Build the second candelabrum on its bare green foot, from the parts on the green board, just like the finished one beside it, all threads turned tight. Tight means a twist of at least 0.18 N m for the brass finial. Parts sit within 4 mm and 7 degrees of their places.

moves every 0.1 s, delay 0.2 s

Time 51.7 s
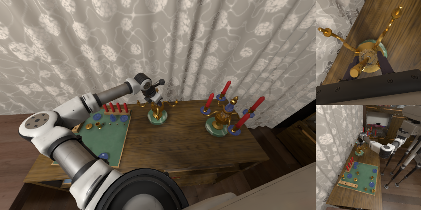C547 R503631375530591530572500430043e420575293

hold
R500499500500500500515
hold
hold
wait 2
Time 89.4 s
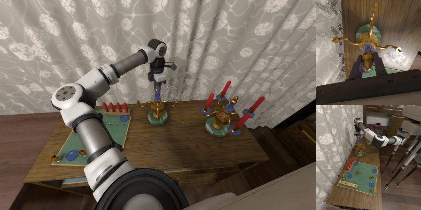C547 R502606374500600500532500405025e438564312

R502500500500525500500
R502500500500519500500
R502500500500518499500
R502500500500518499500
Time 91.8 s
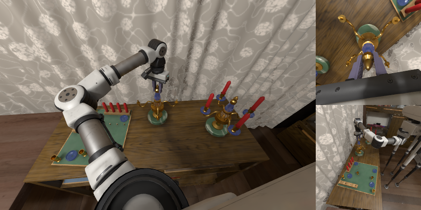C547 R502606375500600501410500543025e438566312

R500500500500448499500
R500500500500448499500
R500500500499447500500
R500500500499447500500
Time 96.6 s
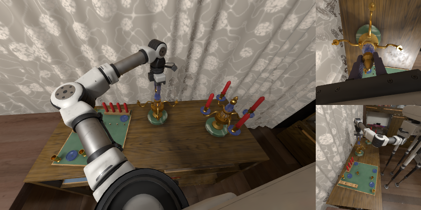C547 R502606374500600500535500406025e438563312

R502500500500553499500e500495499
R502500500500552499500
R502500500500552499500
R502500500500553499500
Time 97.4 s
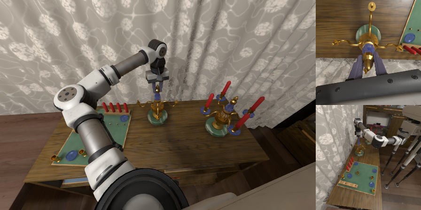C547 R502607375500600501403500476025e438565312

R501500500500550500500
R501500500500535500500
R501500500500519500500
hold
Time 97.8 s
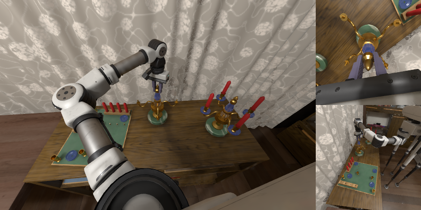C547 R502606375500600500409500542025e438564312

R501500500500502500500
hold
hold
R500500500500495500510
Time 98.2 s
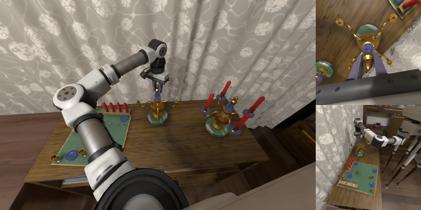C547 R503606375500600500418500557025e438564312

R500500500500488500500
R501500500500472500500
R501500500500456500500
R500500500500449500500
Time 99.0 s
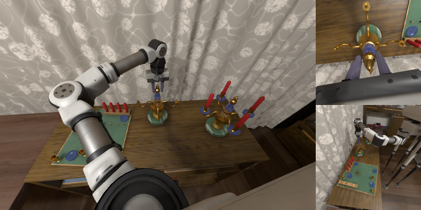C547 R503606375501600501402501481035e438561311

R501500500500448500500
R500500500500447500500
R500500500500447500500
R499500500500448500500
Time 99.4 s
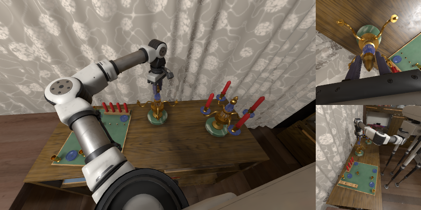C547 R503606375500600500453501412035e438557311

R500500500500448500500
R500500500500447500500
R500500500500447500500
R500500500500447499500
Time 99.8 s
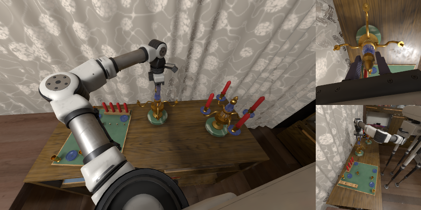C547 R503606375500600501529501404035e439553309

R500500500500448499500
R500500500500448500500e500501501
R500500500500448500500
R500500500499447500500e501497499
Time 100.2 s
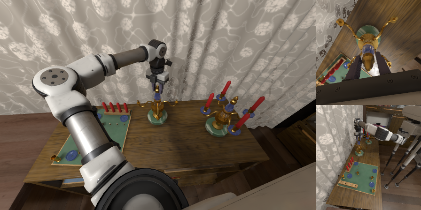C547 R502606375501600501589500454035e440548308

R500499500499447500500e500503501
R501500500500448500500e499504501
R500501500500448500500
R500500500500447500500e500498499
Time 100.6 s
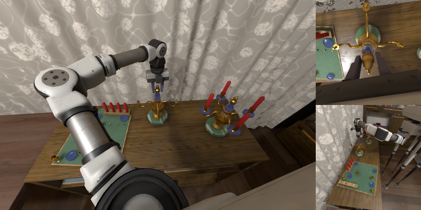C547 R503606375501600500595499531035e439549308

R500499500500447500500e499504501
R500500500499447500500
R500500500499448500500e500502501
R500500500500448500500e499504501
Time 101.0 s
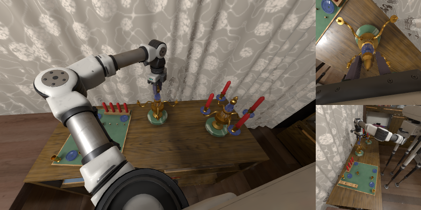C547 R503607375501600501554499584035e439549308

R500501500500450500500
R500500500500465500500
R500499500500482500465
R500500500500497500500
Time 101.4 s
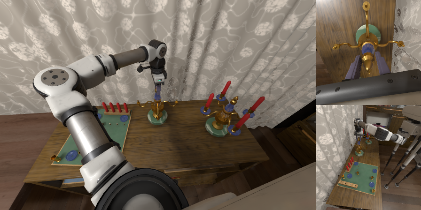C547 R503607375501600501479500598035e440548308

R500500500500509500500
R500500500500528500500
R500500500500544500500
R500500500500551500500
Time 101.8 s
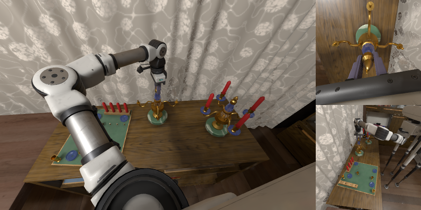C547 R503607375501600501470500595026e440547308

R500500500500553500500
R500500500501553500500
R500500501501552500500
R500500501501552500500e498514503
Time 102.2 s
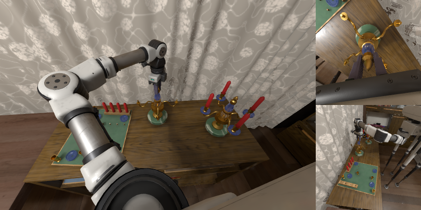C547 R503607374501600500549500587025e439552309

R500500501501553500500
R500500501501553500500
R501500501501553500500
R501500501501553500500
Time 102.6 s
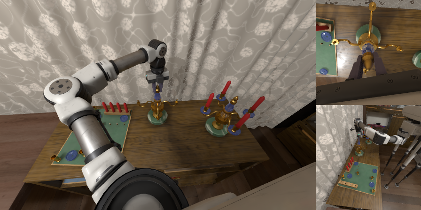C547 R502606374500600500597500526025e438557310

R501500501501553499500
R501500501501552499500
R501500501501552499500
R501500501501553499500
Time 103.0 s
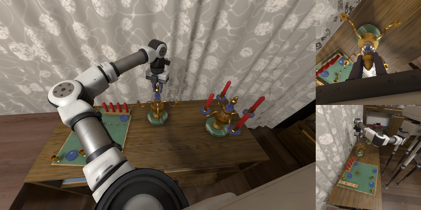C547 R502606374500600500586500450025e438560311

R502500501501553499500
R502500501501553499500
R502500501501553499500
R502500501500553499500e500496499
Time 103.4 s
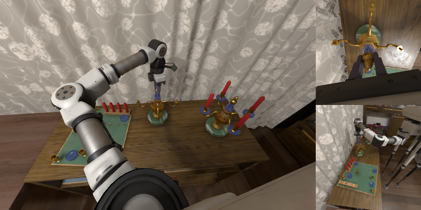C547 R502607374500600500535500406025e438563312

R502500500500553499500
R502500500500553499500
R502500500500553499500
R502500500500553499500
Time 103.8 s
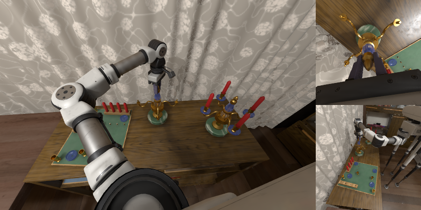C547 R502607375500600500457500410025e438563312

R502500500500552499500
R502500500500552499500e499493498
R501500499500553499500e499489497
R501500499500553499500
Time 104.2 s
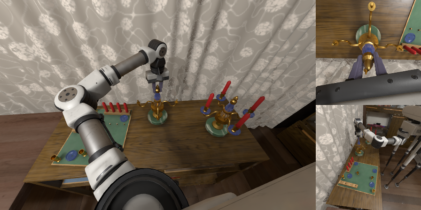C547 R502607375500600500403500476025e438566312

R501500499500550499500
R501500499500535499500
R501500500500519499500
R501500500500508499500
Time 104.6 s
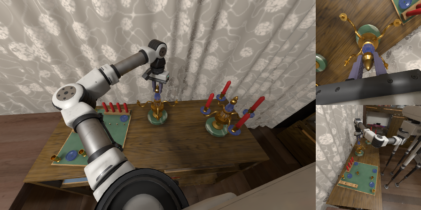C547 R502607375500600501412500548025e438564312

hold
hold
R500500500500495500510
R500500500500488499500
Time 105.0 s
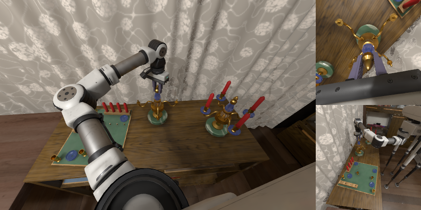C547 R503607375500600501418500558025e438565312

R500500500500472499500
R501500500500456500500
R500500499499449500500
R500500499500448499500
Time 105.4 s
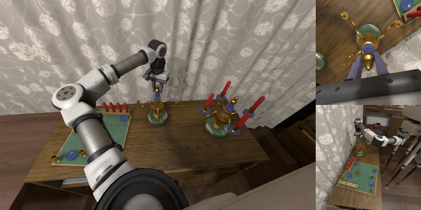C547 R503607375500600501405500530035e438564312

R500500500500447499500
R499500500499447500500
R500500500499447500500
R500500500500447500500
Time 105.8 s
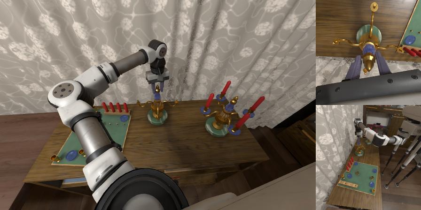C547 R503607375501600501411501454035e438561311

R499500500500448500500
R500500500500448500500
R500500500500447500500
R500500500500447500500
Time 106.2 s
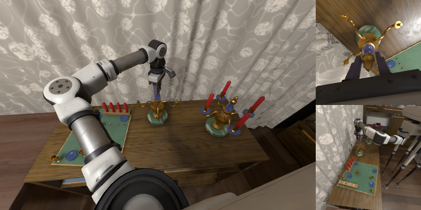C547 R503607374500600500471501404035e438557310

R500500500500447500500
R500500500500448500500
R500500500500448499500
R500499500500447500500
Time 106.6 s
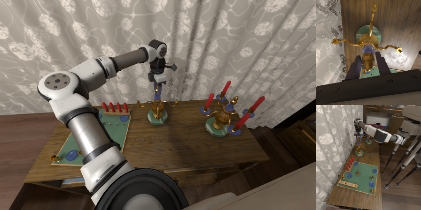C547 R503607374500600501539501408035e439552309

R500500500500447500500e502494499
R501500500500448500500e499505502
R500501500500448500500
R500500500500447500500e501496499
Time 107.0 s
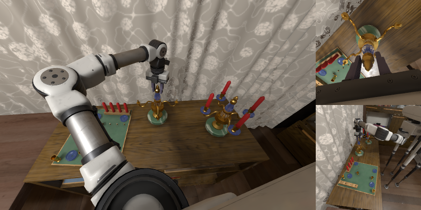C547 R503607375500600501596500472035e440547308

R500499500500447500500e499504501
R500500500500447499500
R500501500499448499500e501497499
R500500500499448500500e500503501
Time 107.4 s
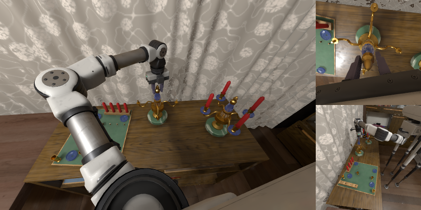C547 R503607375500600501592500540035e439549309

R500499500500447500500
R500500500500447500500e502493499
R500500500500447500500
R500500500499450500500
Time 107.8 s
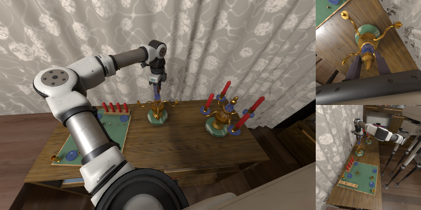C547 R503607374501600501526499596035e439548308

R500500500499465500500
R500500500500483500465
R500500500500497500500
R500500500500509500500
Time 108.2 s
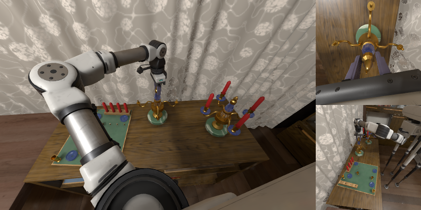C547 R503607375501600500466500594035e441544307

R500500500500528500500
R500500500500544500500
R500500500500551500500
R500500500501553500500
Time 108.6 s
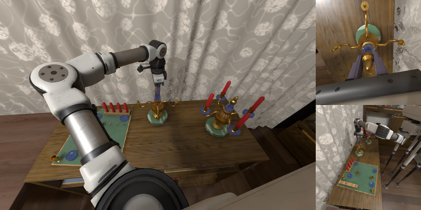C547 R503607375501600500483500599027e441545307

R500500501501553500500
R500500501500553500500
R500500501500552500500
R500500501501552500500
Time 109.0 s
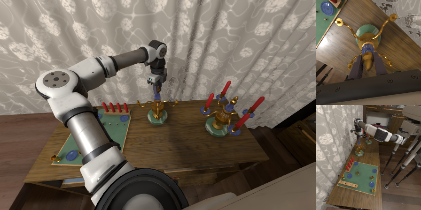C547 R503607374500600500557499582026e439550309

R501500500501553500500e497515503
R501500500501553499500
R501500500501553499500
R501500501501553499500
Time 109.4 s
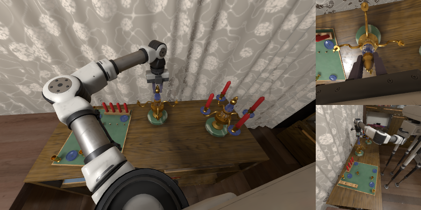C547 R502607374500600500599500517025e438555310

R501500501500553499500
R501500500500552499500
R501500500500552499500
R501500500500553499500
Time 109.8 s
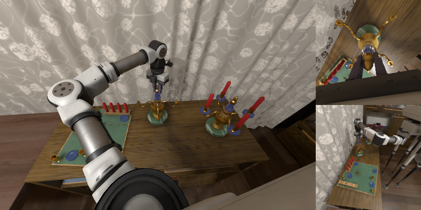C547 R502607375500600500575500434025e438560311

R501500500500553499500
R501500500500553499500
R501500500500553499500
R501500500500553499500
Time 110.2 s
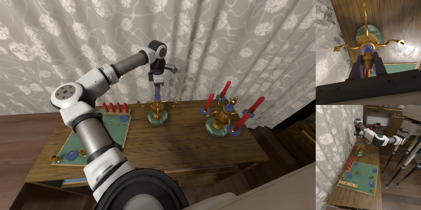C547 R502607374500600500506500400025e438563312

R501500500500552499500
R501500500500552499500e500495499
R501500500500553499500
R501500500500553500500
